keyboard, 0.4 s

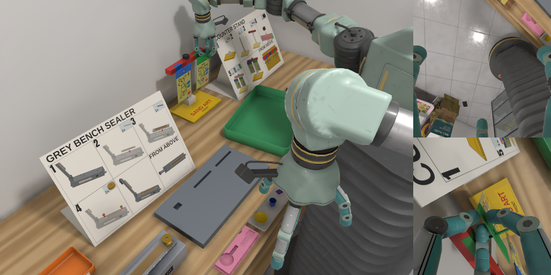R -8 671 1294, 8 99 13, -12 14 -98, 11, tips 0 -12 147, 12 7 146, -12 7 147. L 138 479 338, 0 100 0, -51 0 86, 142, tips 0 82 147, 71 -41 147, -71 -41 147. Base. Camera 892, -1 66 75, 100 1 0

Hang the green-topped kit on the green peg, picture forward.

R> x11 thumb 0 7 -3 index -8 -5 -4 middle 7 -4 -4
